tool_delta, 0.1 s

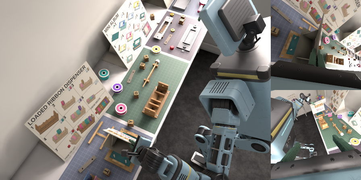R 401 939 1065, -42 49 -76, -85 9 52, 110. L -28 1073 422, -40 67 62, 38 -49 78, 3. Base. Camera 1235, -1 84 55, 100 1 0

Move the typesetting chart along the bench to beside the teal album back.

R500500500 L487489515500500500497 B500500500
